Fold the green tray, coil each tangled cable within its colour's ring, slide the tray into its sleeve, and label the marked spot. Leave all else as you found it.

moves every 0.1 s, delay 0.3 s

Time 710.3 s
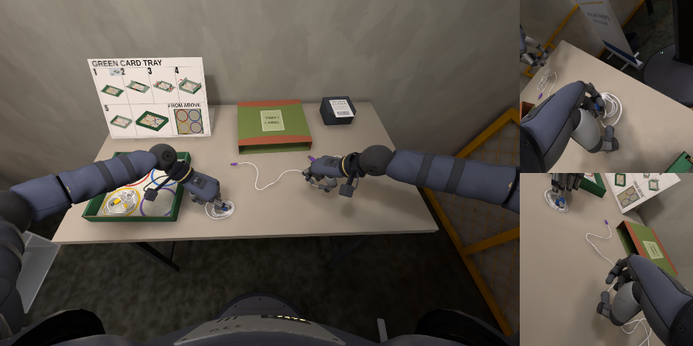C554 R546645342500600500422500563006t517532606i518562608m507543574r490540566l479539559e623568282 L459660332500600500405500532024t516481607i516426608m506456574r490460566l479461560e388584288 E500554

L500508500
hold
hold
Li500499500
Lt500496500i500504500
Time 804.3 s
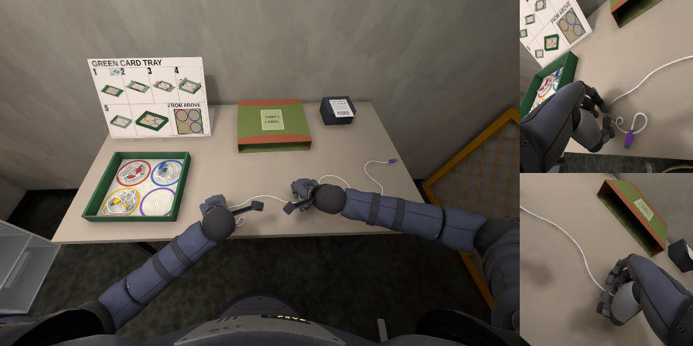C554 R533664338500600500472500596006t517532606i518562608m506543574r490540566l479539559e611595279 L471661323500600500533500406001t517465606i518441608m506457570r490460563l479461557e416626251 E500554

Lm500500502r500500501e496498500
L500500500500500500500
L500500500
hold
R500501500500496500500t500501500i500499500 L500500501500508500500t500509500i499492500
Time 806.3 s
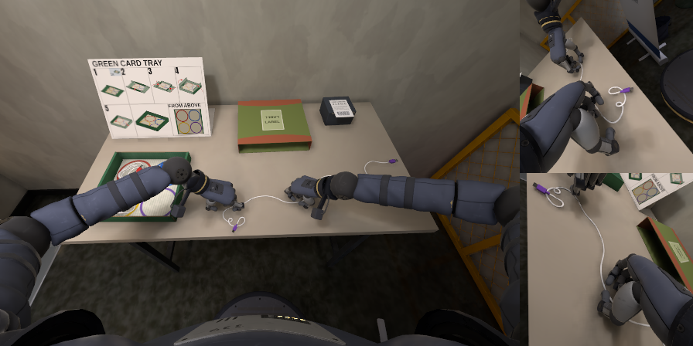C554 R533666338500600501422500562003t518534606i518560608m506543574r490540566l478539560e614580288 L473659328497600500401497510029t516484607i516422607m506457574r490460566l479461559e391595281 E500554

L501502500501549501500
L501503499501543501500
L500503499501530501500
L500502500500514501500
Ri500501500
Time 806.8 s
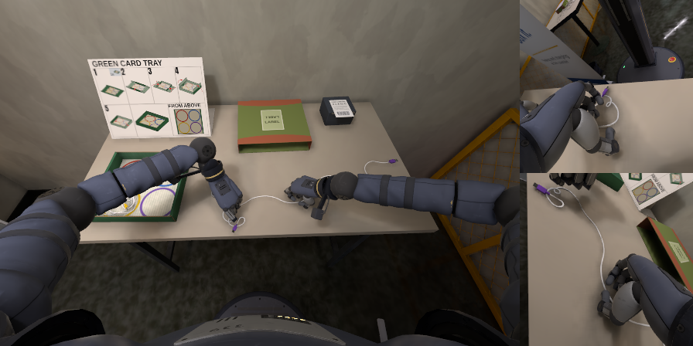C554 R533666338500600501422499562003t518534606i518560608m506543574r490540566l478539560e614580288 L473660328498600504452495588029t516484607i516422607m506457574r490460566l479461559e409594299 E500554

hold
hold
L508500499500491500500
L516502497500483500500
L518507497500481499500
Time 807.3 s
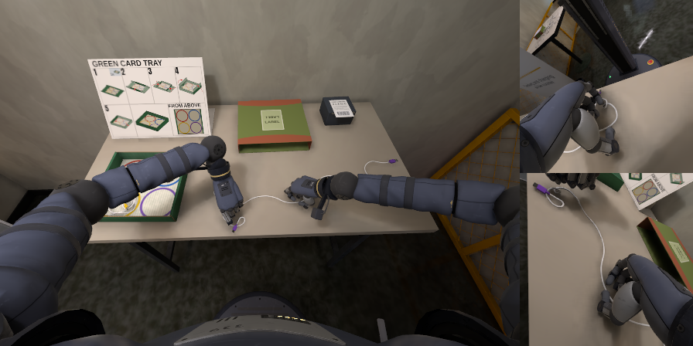C554 R533666338500600500422500563003t518534606i518560607m506544574r490540566l478539560e614580288 L473660328498600505464495593029t516484607i516422607m506457574r490460566l479461559e412594300 E500554

Ri499500501 L515512498500483499500e500507495
L509513499500490500500
L503512500500494500500
L498508500500484500500
L495505501501469500500i499499502
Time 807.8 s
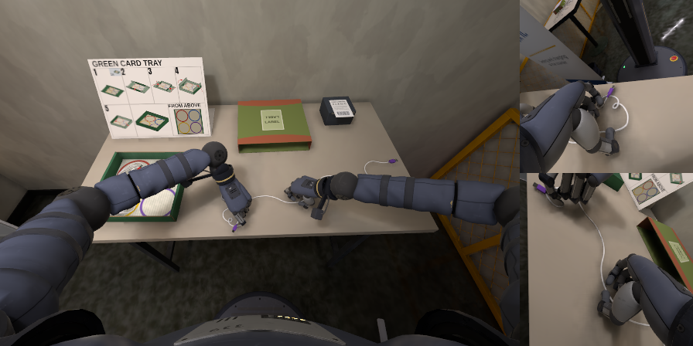C554 R533666338500600501422500563003t518534606i518560608m506544574r490540566l478539560e614580288 L481664327497600504440495580029t516484607i516422607m506457574r490460566l479461559e413597298 E500554

L492505501500458500500
L490505501500454500500
L490505502500455500500t502501500i498498503
L490505502500458500500e473500474
Ri500500501 L491505502500461500500t502501500
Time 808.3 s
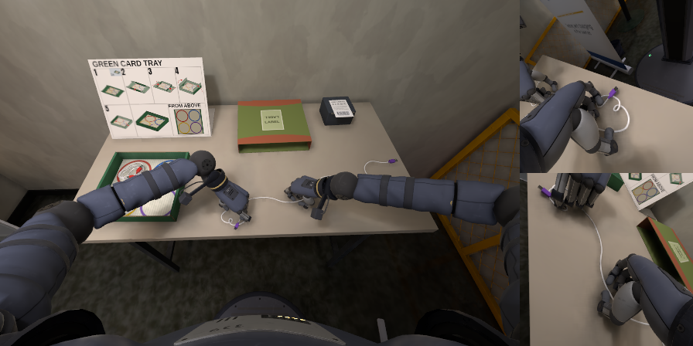C554 R533666338500600501422499563003t518534606i518560608m506544574r490540566l478539560e614580288 L479665327496600502410496544028t514483607i517423606m506457574r490460566l479461559e405599292 E500554

L491505502501464501500t502501500
L491505502500466501500i499498503
L492505501500467501500
L491506501500467501500
L491506501500466501500i498498503
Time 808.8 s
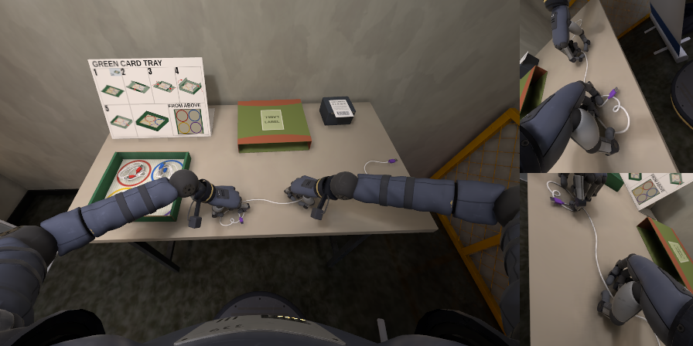C554 R533665338500600501422499563003t518534606i518560608m506544574r490540566l478539560e614580289 L476665327496600499403496475029t516484607i516422607m506457574r490460566l479461559e392600279 E500554

L490506501499463502500
L490506501499459502500t500501500
L489506501499454502500
L488506501499450502500t499500500
L487506501499445502500
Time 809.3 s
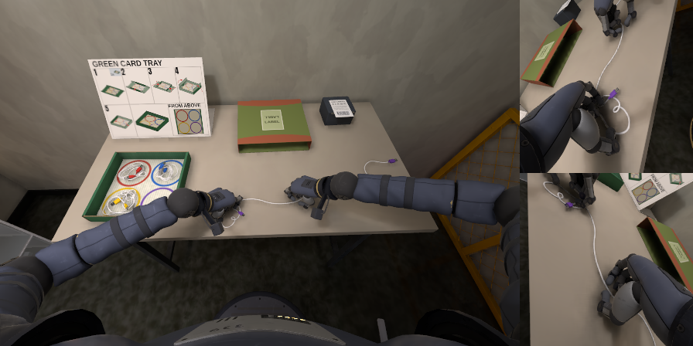C554 R533665338500600501422499563003t518534606i518560608m506544574r490540566l478539560e614580289 L474665327499600497436497423029t517484607i516422607m506457574r490460566l479461559e391607267 E500554

Ri499500500 L487506500499443502500
L488506499499448502500i498496503
L490505498498458502500i498495503
L493498497498475502500i498494503e524508501
L496491497498493501500
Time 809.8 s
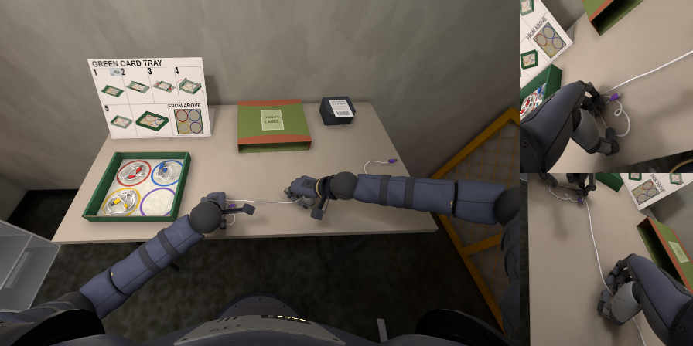C554 R533665338500600501422499563003t518534606i518560608m506544574r490540566l478539560e613580288 L470665327503600497523497403028t516484607i516424607m506457574r490460566l479461559e409623254 E500554

L497487500499517501500i498495501
L498487502499537501500i500501498
L499491502500549500500i501503498e447473509
L499496502500553500500i501503498e445467513
L500499503500553500500e451463517
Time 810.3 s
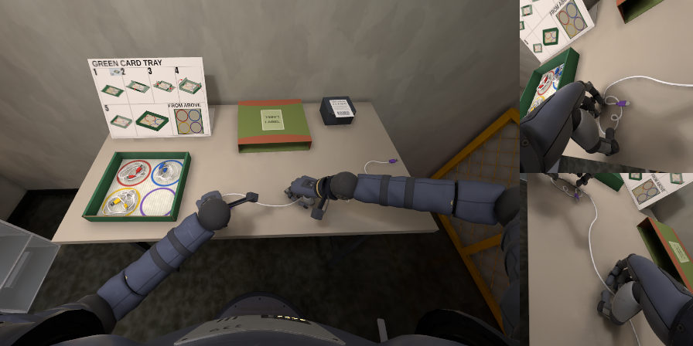C554 R533665338500600500422500563003t518534606i518559607m506544574r490540566l478539560e614580288 L468661326501600496534496406031t516484607i515418610m506457574r490460566l479461559e417626253 E500554

L501500503499552499500
L502499503499549499500
L502499503500545499500
L502499503500541499500
Ri499501501 L502500504500539499500
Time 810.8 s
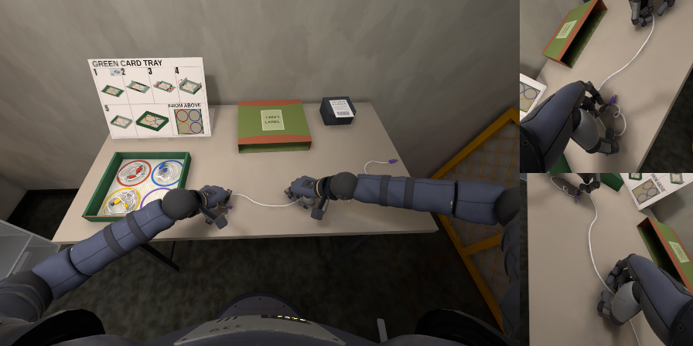C554 R533666338500600501422500563003t518534606i518559608m506544574r490540566l478539560e614580288 L468660328496600496438495422030t516484607i516422608m506457574r490460566l479461559e390607264 E500554

L502500503500538499500
L503500503500539500500
L503500502500541500500
Ri499502501 L504500502499545500500
L503500501499549500500
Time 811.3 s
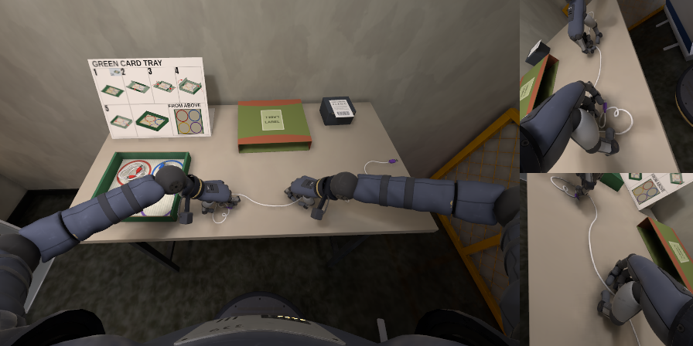C554 R533666338500600501422500563003t518534606i518559608m506544574r490540566l478539560e614580288 L469660329495600500402495483030t516484607i516422608m506457574r490460566l479461559e389597277 E500554

L503499501500552500500
L502500500500553500500
L501501500500552500500
L501502500500547500500
L500503500500539500500
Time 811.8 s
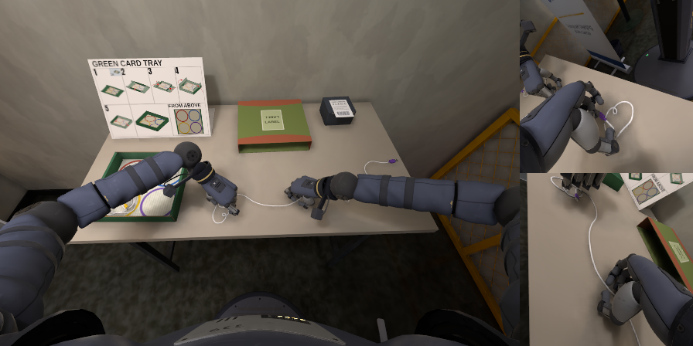C554 R533666338500600501422500563003t518534606i518560608m506544574r490540566l478539560e614580288 L471659330497600503425495566030t516484607i516422608m506457574r490460566l479461559e403596293 E500554

L500502500500523501500
hold
hold
hold
hold
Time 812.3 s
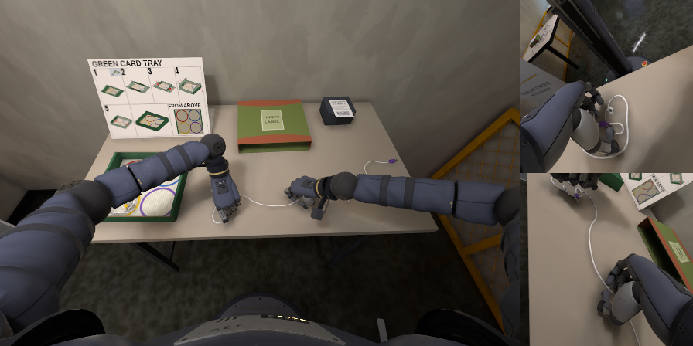C554 R533666338500600501422500563003t518534606i518560608m506544574r490540566l478539560e614580288 L471660330499600505472495596030t516484607i516422608m506457574r490460566l479461559e414594301 E500554

R500500500500498500500 L491505500500503500500
R500500500500496500500 L484510500500505500500
R500501501500495500500 L487514500500504500500
R499501501500495500500i499501501 L495515500500499500500
R500501500500495500500 L501511501500484500500
R500501500500495500500 L503505502500467500500
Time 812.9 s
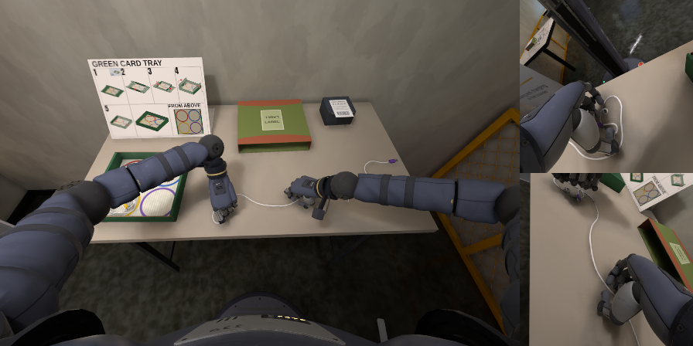C554 R533666338500600501420499560003t518534606i518560608m506544574r490540566l478539560e613579289 L467663330499600505476495597030t516484607i516422608m506457574r490460566l479461559e413595300 E500554

R500501500499495499500 L502504501500454500500i499500501e473507479
R499501500499496499500 L501504500500447500500e467506473
L501504500500446499500i499499502
R500501499500499500500 L501504500500448499500t503500500i499498502
L501504500500452499500
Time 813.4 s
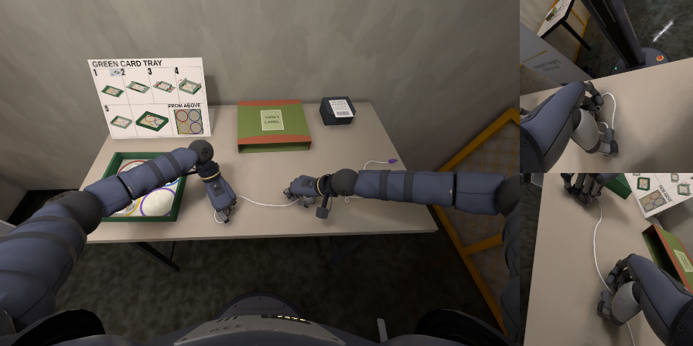C554 R533665338500600501415499553003t518534606i518561608m506544575r490540566l478539560e612576292 L467665331497600504440495580028t514484607i517423606m506457574r490460566l479461559e407597295 E500554

Ri500500501 L501504500500456500500i499497502
L501504500500461500500t503501500i499496502
L502504500500464499500
L502504500500466499500
L502504499500468500500i499496502
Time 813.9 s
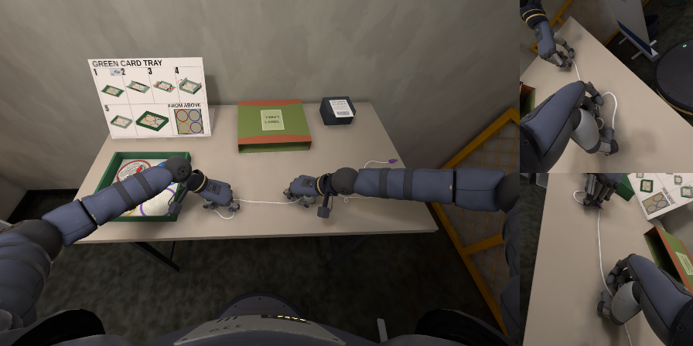C554 R533665338500600500414500551003t518534606i518561608m506544575r490540566l478539560e612575293 L469665331495600501400495503027t515483607i516424607m506457574r490460566l479461559e393599281 E500554

L501505499500468500500t503501500i499496502
Ri499500500 L501505499500467500500
L502505499499465500500
Ri500499500 L502505499499461500500i499496502
Ri500499500 L502505500500456501500
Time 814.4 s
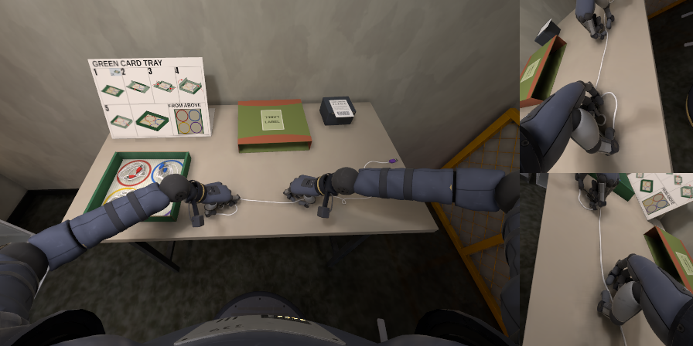C554 R533665338500600500414500551003t518534606i518560608m506544575r490540566l478539560e612575293 L470665332496600498416496446029t516484607i516423607m506457574r490460566l479461559e390603271 E500554

L502505500500451501500i499496503
L503505500500446501500
L503505500500443501500t501501500e559533485
L502505499499447501500i498496502e558525492
L501504499499456501500e550517497
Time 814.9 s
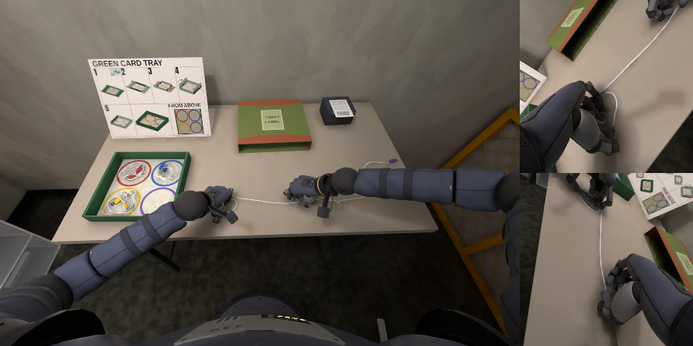C554 R533665338500600500414500551003t518534606i518560608m506544575r490540566l478539560e612575293 L471665331499600496473496404029t517484607i516422607m506457574r490460566l479461559e401617260 E500554

L501497498499474501500t500501500
L500490498499493501500t499501500
L499486500499517500500t499500500i499499501
L499486502500537500500i501503499
Ri499501500 L498491502500548500500t499499500i501504498e446478509
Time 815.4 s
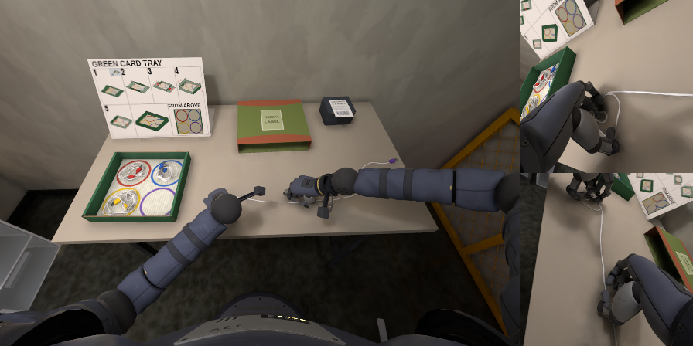C554 R533665338500600500414500551003t518534606i518559608m506544575r490540566l478539560e612575292 L473664331502600497550496413031t517484607i515420609m506457574r490460566l479461559e426629255 E500554

L499496502500552500500e444471513
L499499501500553499500
Ri499501501 L499499500500552499500
L499499500500549499500
L499499500500545499500
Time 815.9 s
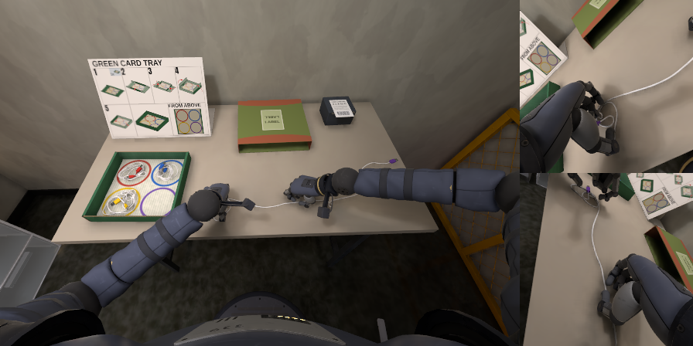C554 R533665338500600500414500551003t518534606i518559607m506544575r490540566l478539560e612575292 L472660331498600496489496401029t516484607i516422608m506457574r490460566l479461559e407620259 E500554

L499499500499542499500
Ri499501500 L499499500499540499500
L499499500500539499500
Ri499502501 L500500500500539499500
L500500499500541500500
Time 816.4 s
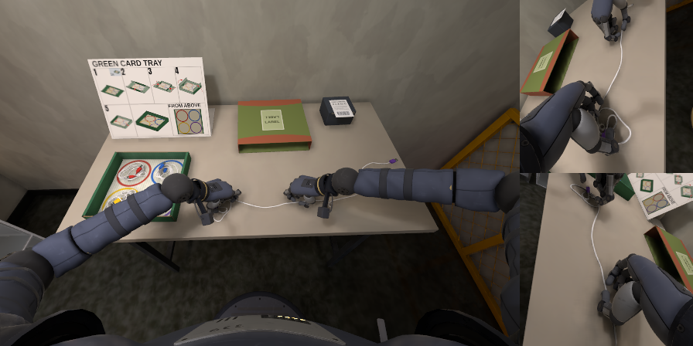C554 R533666338500600500414500551003t518534606i518559608m506544575r490540566l478539560e612575292 L472659331495600498413495450029t516484607i516422608m506457574r490460566l479461559e390602273 E500554

L500500499500545500500
L501500499500549500500
L501500499499551500500
L501500499499553500500
L501501500500552500500
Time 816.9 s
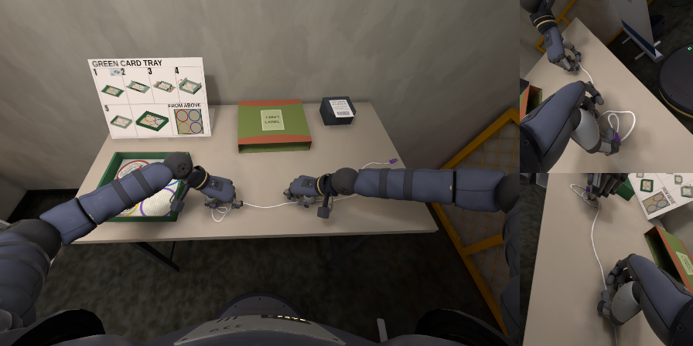C554 R533666338500600500414500551003t518534606i518560608m506544575r490540566l478539560e612575292 L471660331495600502403495525029t516484607i516422608m506457574r490460566l479461559e397598286 E500554

L501502500500547500500
L500503500500538501500
L500502500500522501500
L500501500500508500500
hold
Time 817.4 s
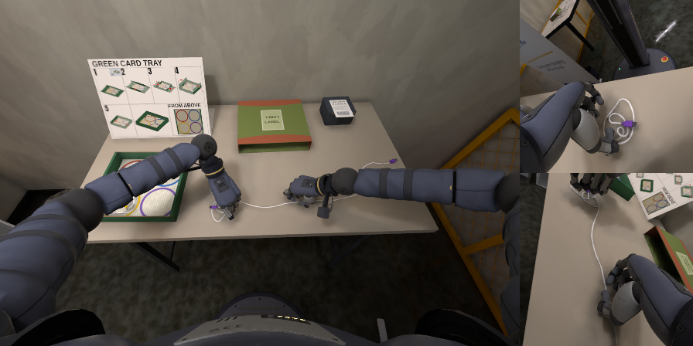C554 R533666338500600500414500551003t518534606i518560608m506544575r490540566l478539560e612575292 L472660330499600504453496588029t516484607i516422608m506457574r490460566l479461559e411596298 E500554

hold
hold
L500500500
R498501500i500501501 L499500501500505500500
R494501500 L498500502500515500500
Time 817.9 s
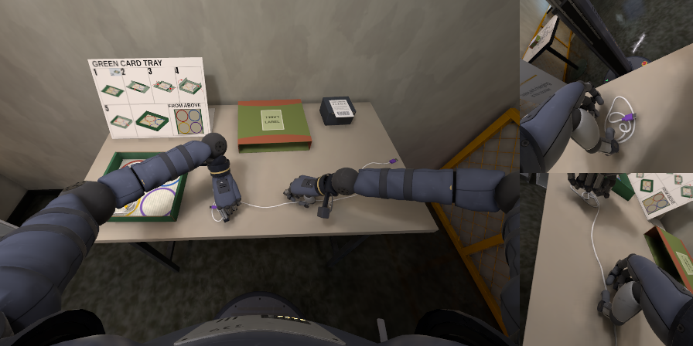C554 R533666338500600500414500551003t518534606i518560608m506544575r490540566l478539560e612575292 L472660330499600504472496596029t516484607i516422608m506457574r490460566l479461559e415595301 E500554

R490501500 L497500504500524501500
R489501499 L497500506501531501500
R489501499i499501501 L496504506500531500500
R490500499i499501501 L496509505500526500500
R490501499 L497513503500518500500
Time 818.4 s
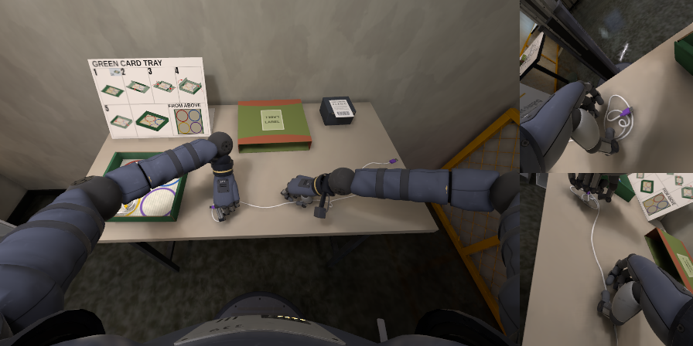C554 R530666338500600500414500551003t518534606i518560608m506544575r490540566l478539560e611576293 L471660331500600504497496600029t516484607i516422608m506457574r490460566l479461559e418594303 E500554

R489501499 L499513501
R491501499 L500510500500493500500
L500505500500476500500e493504496
L500505499500461500500e484506491
L499505499500450500500
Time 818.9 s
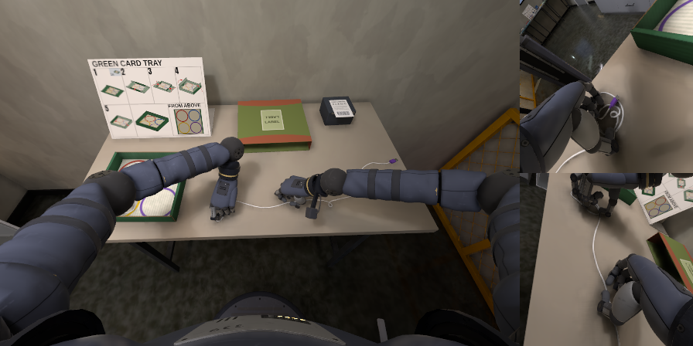C554 R525666337500600500414500551003t518534606i518560608m506544575r490540566l478539560e609579294 L470665333501600504529495595029t516484607i516422607m506457574r490460566l479461559e425593306 E500554

L498504499500444500500t503501500i499498501
L498504499499443500500t504501500
L498504499499444500500t505502500i499497502
L498504499500446499500i499497502e464509468
L498504498500449499500e465506468
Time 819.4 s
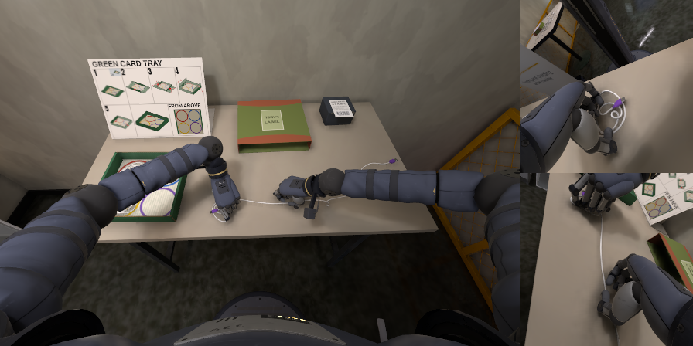C554 R524666338500600500414500551003t518534606i518560608m506544575r490540566l478539560e608579295 L470665333497600505445495583027t514483607i516424606m506457574r490460566l479461559e412598297 E500554

L498505498500452499500t504502500i499497502
L498505498499456499500
Ri499502501 L498504498499459499500
L499505498500463500500i499497502
L499505498500466500500
